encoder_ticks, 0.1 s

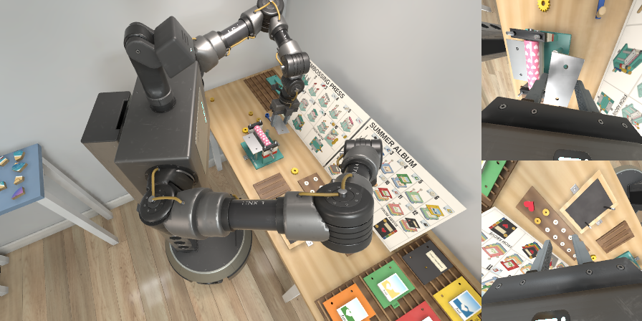R joints 108 15 -119 88 -66 18 79, 570 -157 212, 0 0 -100, -99 12 0, 40. L joints 102 39 -115 119 -69 10 95, 419 253 165, -17 -7 -98, 94 29 -18, 53. Torso joints 786. Base. Camera 250 -495 1027, -1 54 -84, 100 -4 -4
3280,2223,689,3055,1298,2258,2950,40,3209,2496,745,3403,1265,2166,3129,53,786,0,0,2048

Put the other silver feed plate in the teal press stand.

3279,2224,689,3055,1298,2258,2949,40,3167,2503,744,3401,1283,2173,3189,43,786,0,0,2048
